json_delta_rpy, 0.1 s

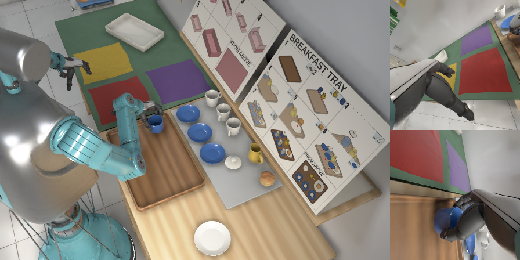R 504 -101 53, 6 -37 -93, 99 17 -1, 58, tips 16 7 124, 21 80 125, 4 81 125. L 413 219 201, 0 0 -100, -100 0 0, 96, tips 15 12 123, 21 -106 124, 4 -106 125. Base. Camera -337 -915 1392, 52 37 -77, 57 -82 -1

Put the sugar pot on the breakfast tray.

{"right": {"position": {"x": 0.0, "y": 0.0, "z": -1.0}, "grip": 0.45}}
